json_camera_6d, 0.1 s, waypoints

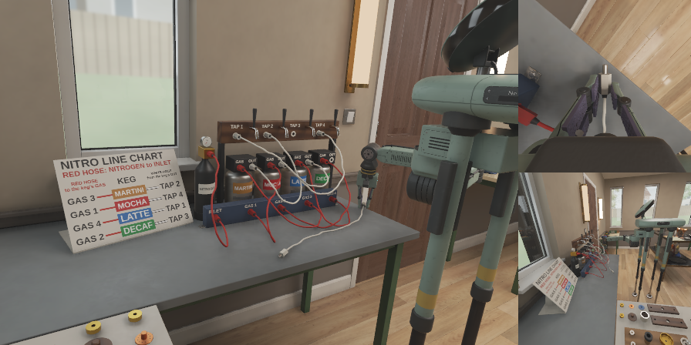R 474 140 1522, 0 93 38, 93 15 -34, 19. Base. Camera 1271, 5 -97 -25
{"arm": {"position": [0.474, 0.140, 1.522], "rotation": [0.375, -0.350, 0.858, 0.927, 0.146, -0.345], "gripper": 0.019}, "base": [0.000, 0.000, 0.000]}

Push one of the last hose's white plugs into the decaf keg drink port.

{"arm": {"position": [0.453, 0.051, 1.497], "rotation": [0.146, -0.373, 0.916, 0.961, 0.273, -0.042], "gripper": 0.000}, "base": [0.000, 0.000, 0.000]}
